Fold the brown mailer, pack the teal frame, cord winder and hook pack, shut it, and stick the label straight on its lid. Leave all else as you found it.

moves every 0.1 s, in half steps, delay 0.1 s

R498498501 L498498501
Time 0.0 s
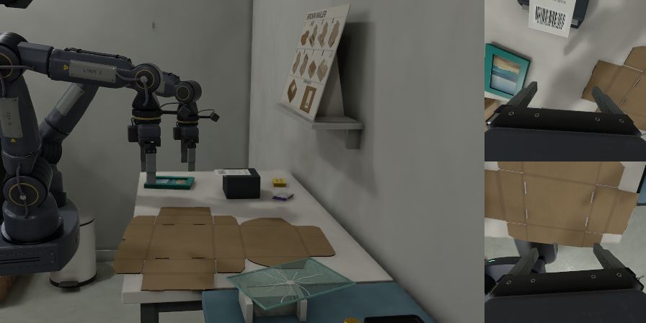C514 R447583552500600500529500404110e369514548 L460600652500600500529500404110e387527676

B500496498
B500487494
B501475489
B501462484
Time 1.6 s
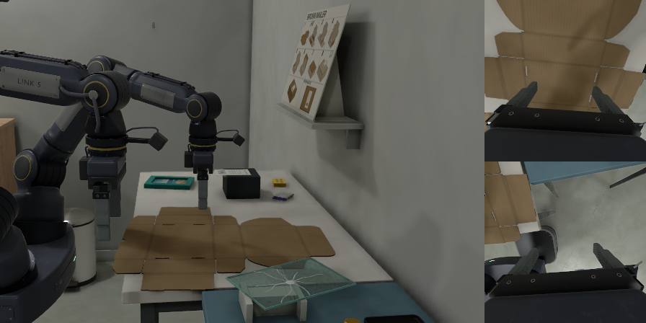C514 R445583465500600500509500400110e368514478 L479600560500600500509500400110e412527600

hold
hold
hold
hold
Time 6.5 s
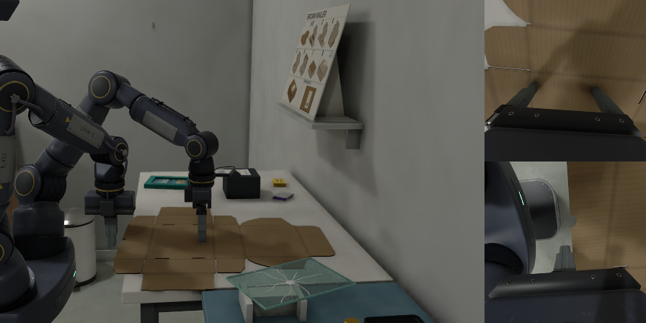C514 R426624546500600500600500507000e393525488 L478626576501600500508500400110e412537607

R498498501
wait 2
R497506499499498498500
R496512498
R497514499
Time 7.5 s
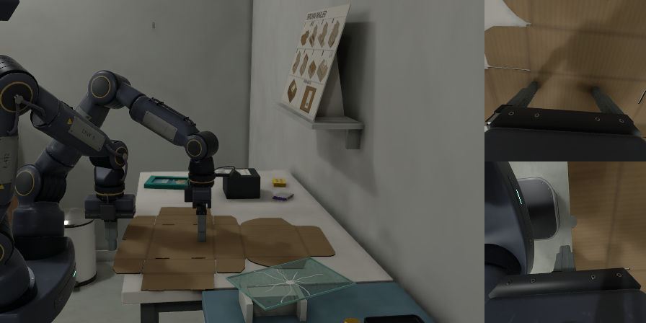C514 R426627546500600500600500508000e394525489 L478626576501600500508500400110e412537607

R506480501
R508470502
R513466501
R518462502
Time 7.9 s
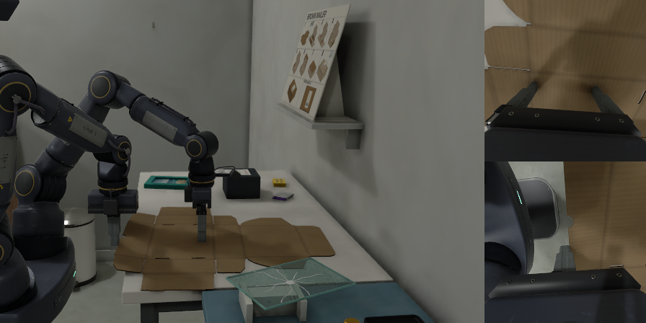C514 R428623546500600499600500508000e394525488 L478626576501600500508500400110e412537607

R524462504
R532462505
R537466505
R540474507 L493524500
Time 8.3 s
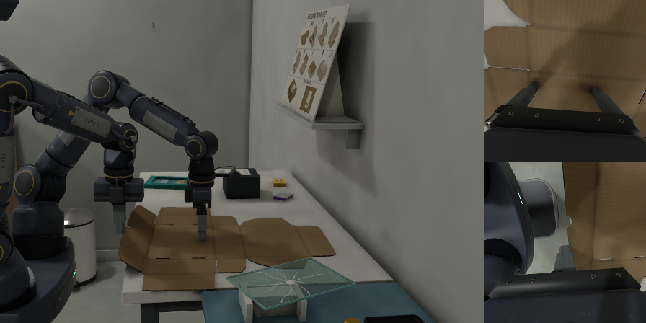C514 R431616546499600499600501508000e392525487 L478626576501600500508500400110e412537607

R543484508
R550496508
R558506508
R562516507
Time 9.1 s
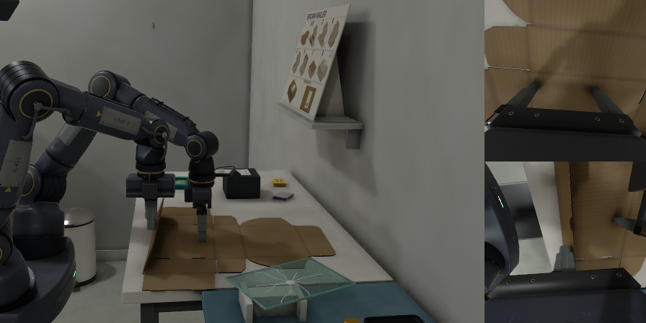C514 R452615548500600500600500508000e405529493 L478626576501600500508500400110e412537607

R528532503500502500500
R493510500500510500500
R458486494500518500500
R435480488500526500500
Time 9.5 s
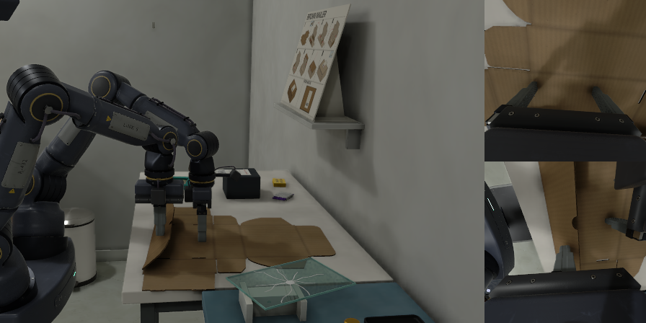C514 R453617548500600500600500504000e407529494 L478626576501600500508500400110e412537607

R429482479500532500500
R434492472500534500500
R445498464500534500500
R466502451500534500500
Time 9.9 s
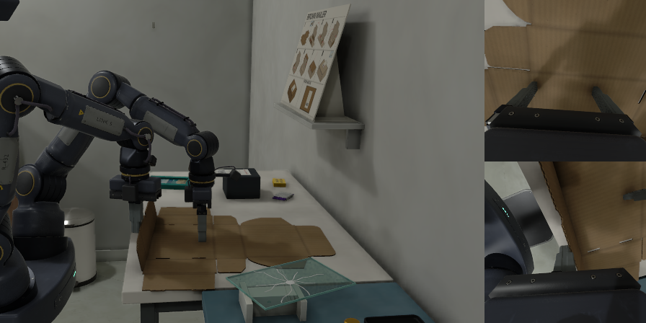C514 R440615543501600500598499482000e395526489 L478626576501600500508500400110e412537607

R484502439500534500500
R497502430501534502500
R502502427499534503500
R504502426498534501500
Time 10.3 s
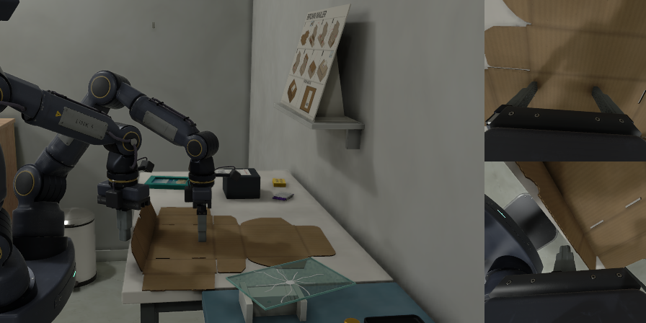C514 R437615530500600501591500458000e385525482 L478626576501600500508500400110e412537607

R509502432499534498500
R532506453500534500500
R556508483500532500500
R568504506498532501500
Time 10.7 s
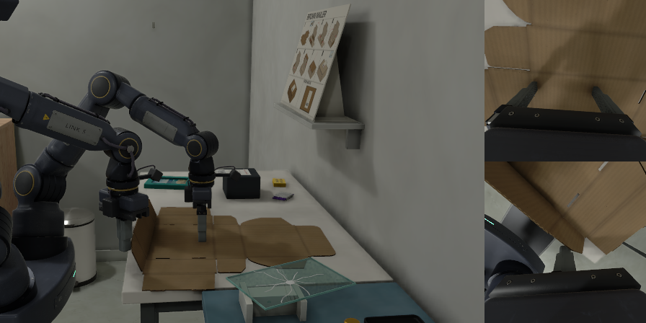C514 R441616519500600500578500437000e381525479 L478626576501600500508500400110e412537607

R564498518499534498500
R557494532499536498500
R544494543500536500500
R534496552500536500500
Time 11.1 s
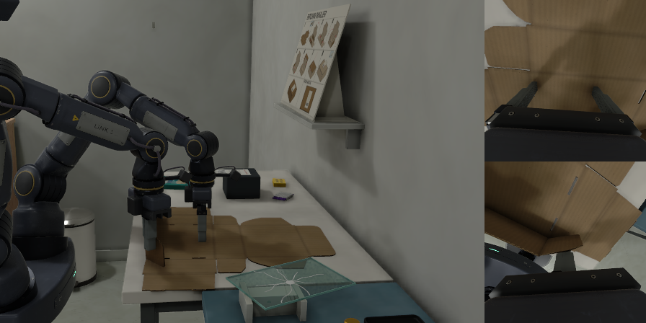C514 R455616524500600500557500418000e395526485 L478626576501600500508500400110e412537607

R525500557502536499500
R511504557502536499500
R498508556500536500500
R483512554500536500500
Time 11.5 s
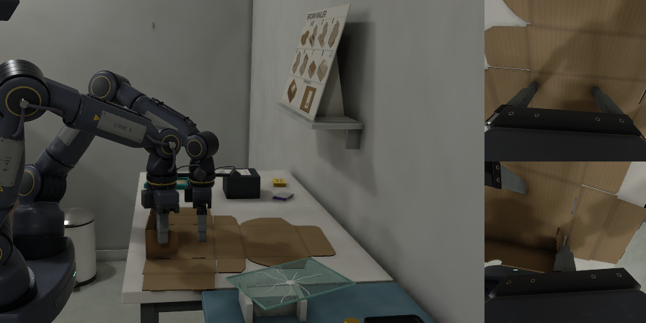C514 R458617534500600500537500407000e400527490 L478626576501600500508500400110e412537607

R471514550500536500500
R463516538500534500500
R467518526500528500500
R496516501500518500500
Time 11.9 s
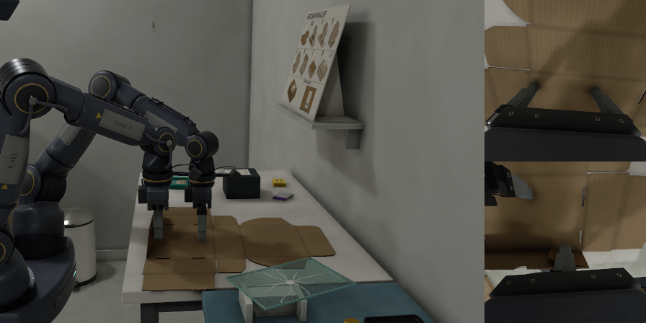C514 R453617543500600500513499401000e401527495 L478626576501600500508500400109e412537607

R531510475
R558506443
R567502416
R570504414
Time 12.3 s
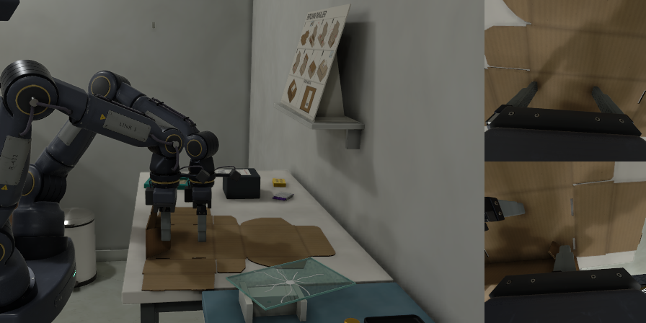C514 R461617537500600500508500400000e402527495 L478626576501600500508500400109e412537607

R577504421
R588506431
R591508438
R589510447
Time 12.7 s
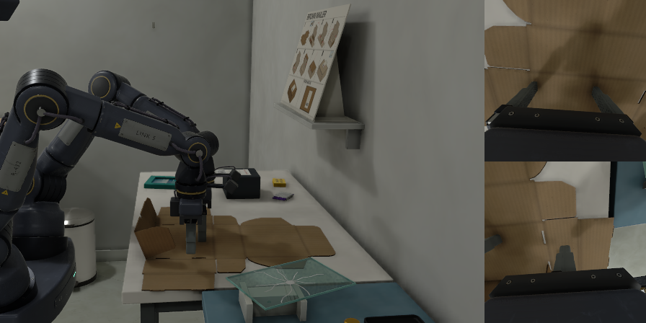C514 R478618521500600500508500400000e409531492 L478626576501600500508500400109e412537607

R580514455
R561526472
R538536489
R519526500
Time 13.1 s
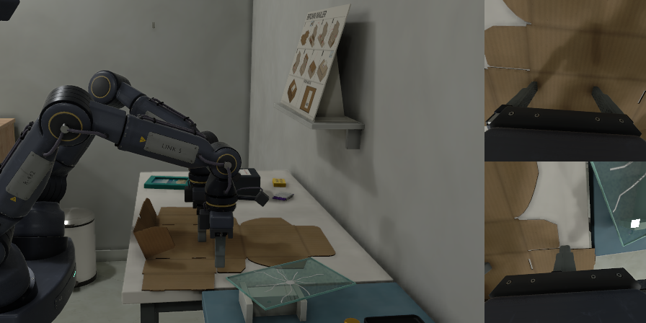C514 R493623513499600500508500400000e421538493 L478626576501600500508500400109e412537607

hold
hold
hold
hold
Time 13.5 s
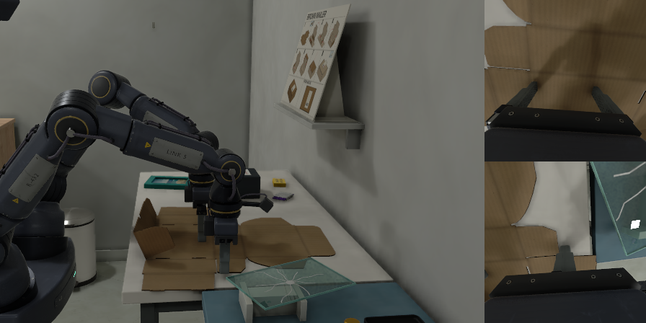C514 R494625513500600500508500400000e423540493 L478626576501600500508500400109e412537607

R500504500
R503508501502498499500
R503510501
R499506503
R497504509
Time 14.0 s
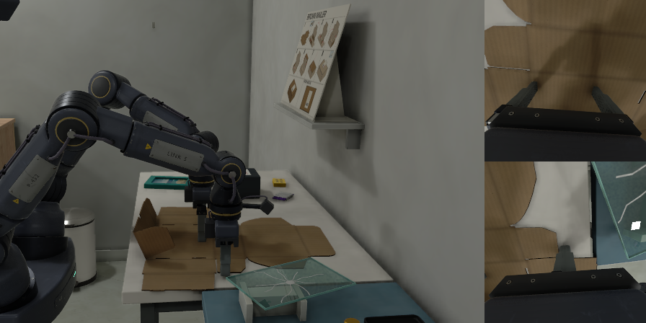C514 R495626513500600500509500400000e424541493 L478626576501600500508500400109e412537607

R498500516
R499490513
R499478510
R499468513
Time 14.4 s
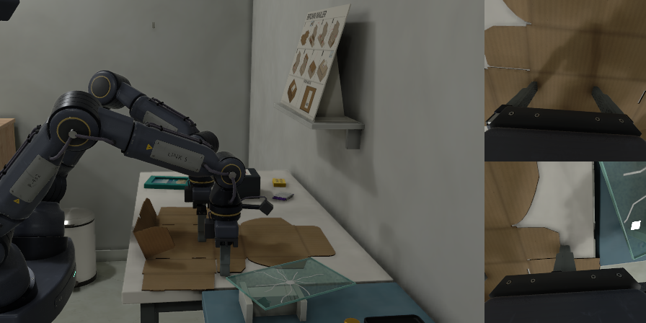C514 R495626514500600500509500400000e424541494 L478626576501600500508500400109e412537607

R498464518
R496462524
R497462528
R497464535
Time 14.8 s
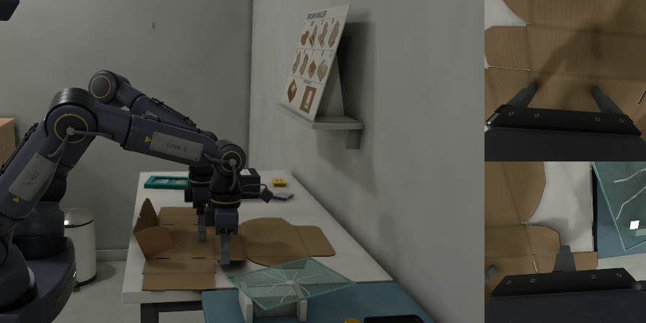C514 R495620516500600499509499400000e422539495 L478626576501600500508500400109e412537607

R495470539
R495476544
R494484547
R494496557
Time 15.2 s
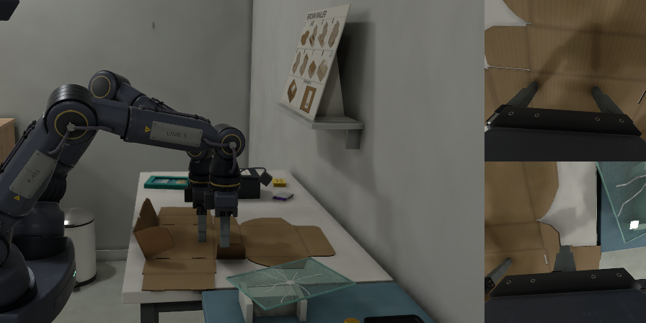C514 R494612522500600499508499400000e421538497 L478626576501600500508500400109e412537607

R493510562
R494520561
R493520559
R494526557
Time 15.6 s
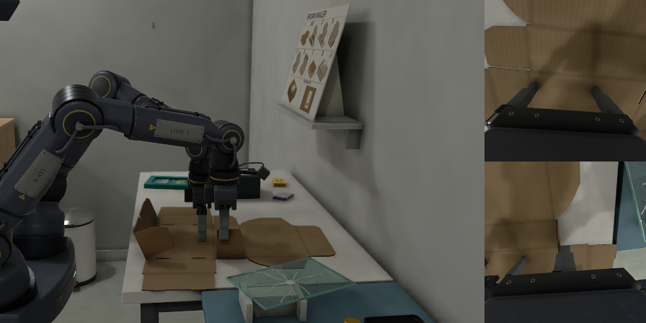C514 R493613533500600500509500400000e423539502 L478626576501600500508500400109e412537607

R493534552
R496544541
R497546528
R498532516
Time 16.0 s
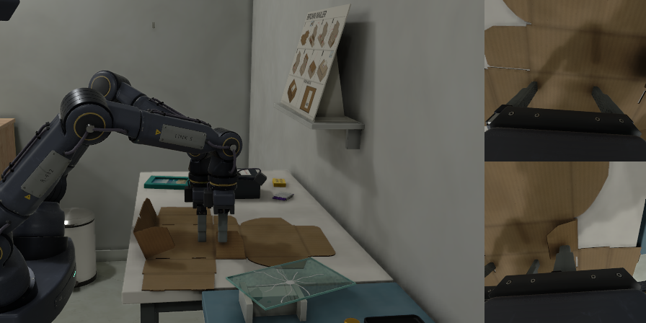C514 R492620543500600500509500400000e425541508 L478626576501600500508500400109e412537607

R496510505
R487498502
R474494500 L494520502501500502460
R460492497 L496500501501500502460
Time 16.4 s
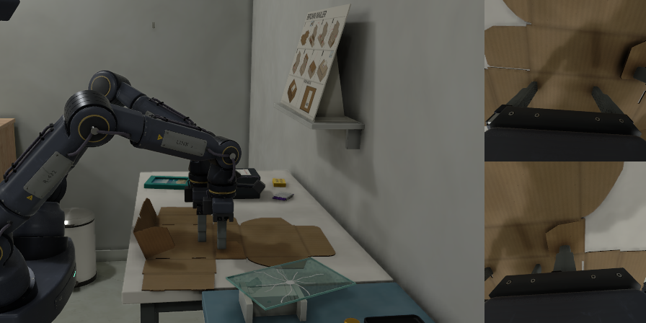C514 R491624545500600500509500400000e426542509 L478626576501600500508500400109e412537607

R447490496500500500540 L493478504501500502460
R446492502500500500540 L478456517
R452494510500500500540 L458442530
R458498516500500500540 L444440542500500500460
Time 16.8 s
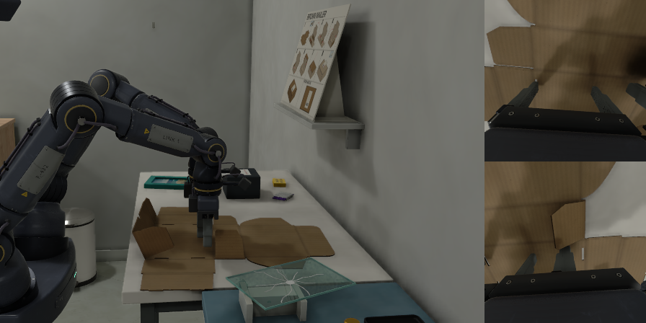C514 R481622546500600500509500400000e418535506 L475621578500600500508500400091e406533610

R460500516500500500540 L437440546500500500460
R460500516498500501540 L432442546500500500460
R460502519497500499540 L430446546500500500460
R463506520497500499540 L422462546500500500460
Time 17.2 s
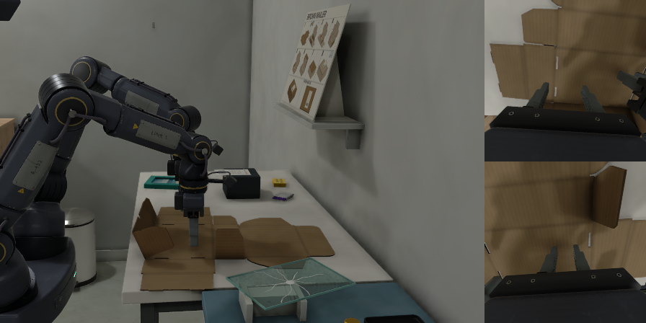C514 R474622549500600500509500400038e415533506 L464610586501600500508500400057e395528617

R466508517497500499540 L417478545501500502460
R477512513498500501540 L411490546501500502472
R489518505498500501529 L411498543
R494528499 L415516538
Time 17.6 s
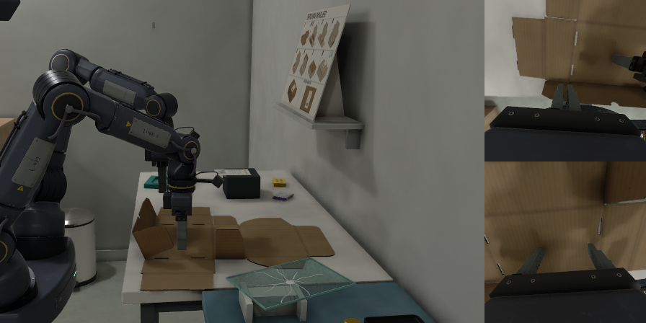C514 R467624552501600498509498400095e413532507 L447604596501600500508500400000e377524626

R494532494 L425534532
R494528494500500500500 L449552517
L477562505
L519546504
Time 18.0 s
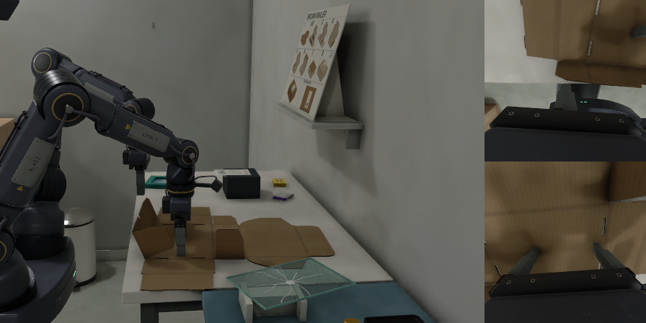C514 R467626552501600500509500400109e413532507 L432610603501600500508500400000e365524632

L554522506
L574504500
L574496490
L569494470
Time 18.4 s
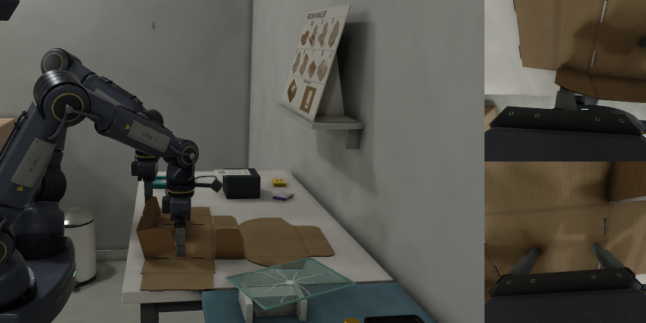C514 R467626552501600500509500400109e413532507 L440617603500600500508500400000e374524629

L559496452
L544500436
L526504430
L504510428
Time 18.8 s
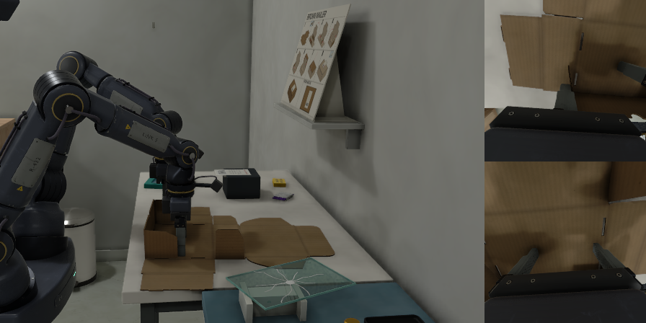C514 R467626552501600500509500400109e413532507 L453617593500600500508501400000e389526621

L485514433
L471520445
L472524461
L499520496
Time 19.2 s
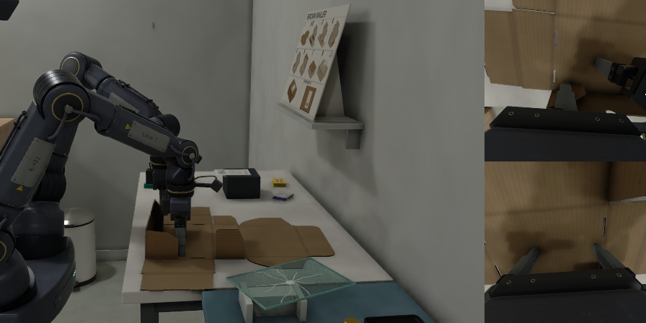C514 R467626552502600500509500400109e413532507 L451617582500600500508500400000e390526618

L529514529
L547508565
L553506592
L556506597
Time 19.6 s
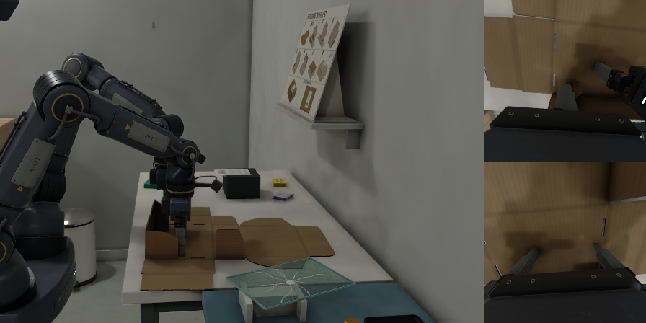C514 R467626552501600500509500400109e413532507 L456617586500600500508500400000e392527618

L566506593500500500500
L575506582
L581508576
L577510567
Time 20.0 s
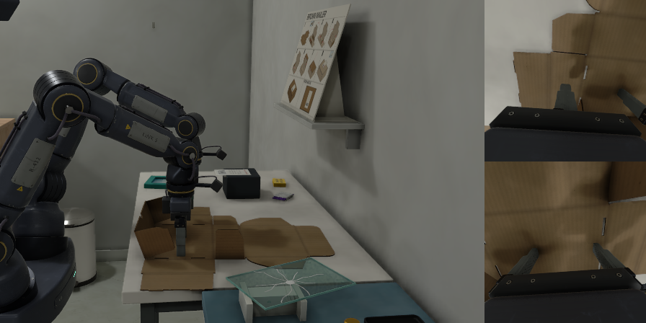C514 R467626552501600500509500400109e413532507 L469618605500600499508499400000e399531622

L571514558
L555526536
L537536516
L516524502
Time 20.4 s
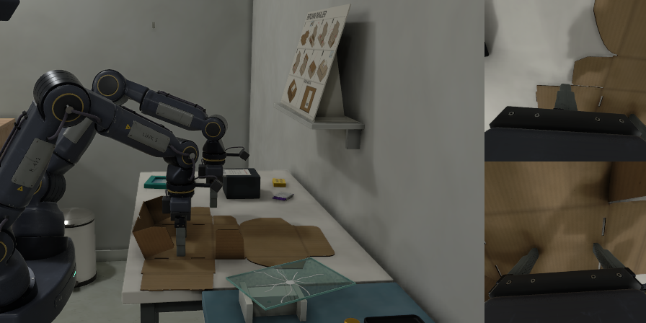C514 R467626552501600500509500400109e413532507 L484622617499600499508500400000e410538623

L506508501
hold
hold
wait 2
L498498497
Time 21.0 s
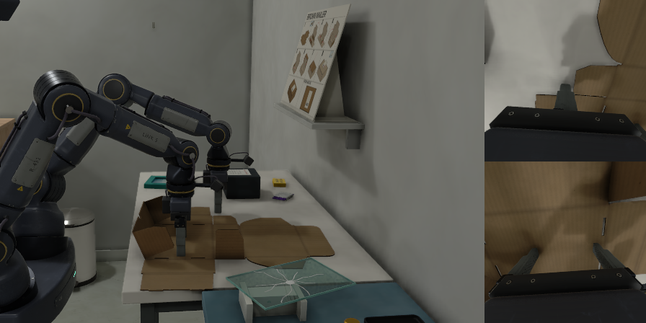C514 R467626552501600500509500400109e413532507 L486625617500600500508500400000e413540623

hold
hold
hold
L500502500
L500506500
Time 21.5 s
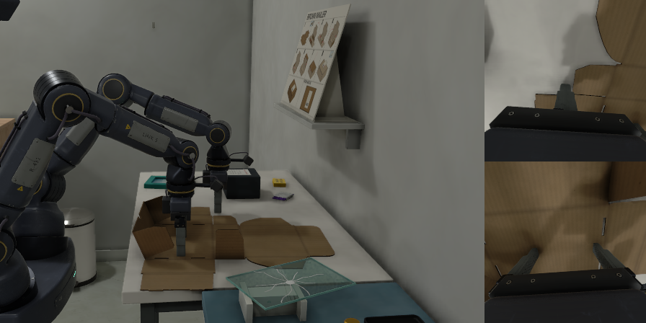C514 R467626552501600500509500400109e413532507 L486625617500600500508500400000e413540623

L500508500
L499508498
L500504493
L500500486
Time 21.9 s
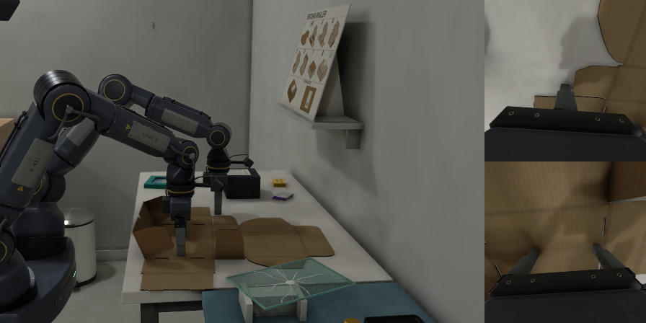C514 R467626552501600500509500400109e413532507 L486627617500600500508500400000e413540623

L502490484
L501480490
L500470493
L501464487
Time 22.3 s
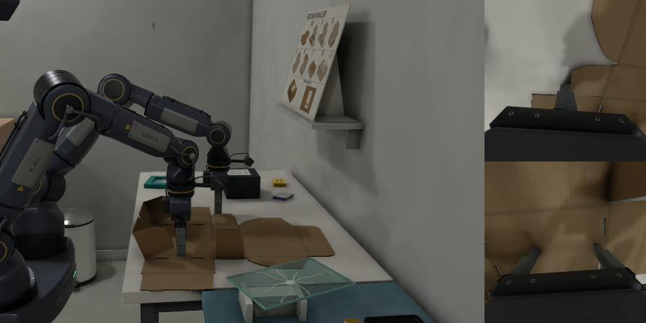C514 R467626552501600500509500400109e413532507 L486624615500600500508500400000e413540622

L501462480
L502460475499502498500
L501464468
L502468463
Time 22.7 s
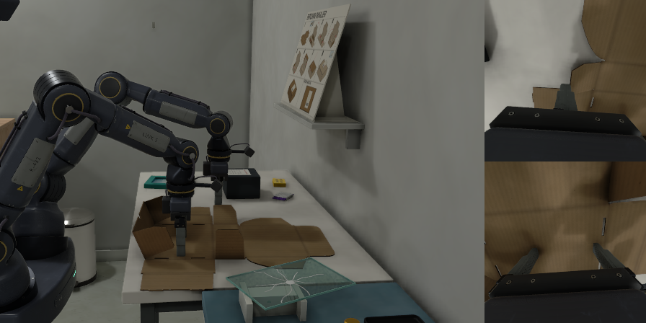C514 R467626552501600500509500400109e413532507 L486617612500600501508501400000e412538620

L503474457
L504482455
L504496447499512498500
L504510440500524500500
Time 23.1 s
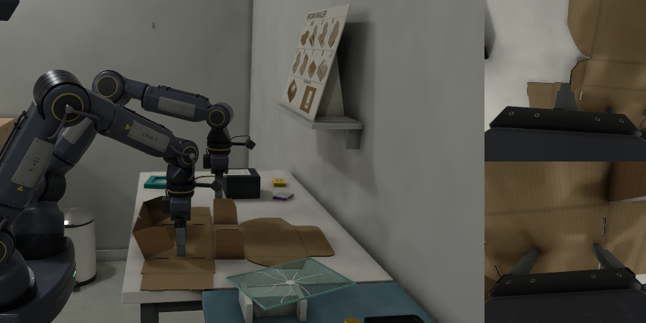C514 R467626552501600500509500400109e413532507 L487610604501600501506501400000e411537617

L505526430498534501500
L504544428498540501500
L503562438499542503500
L500576452503542505500
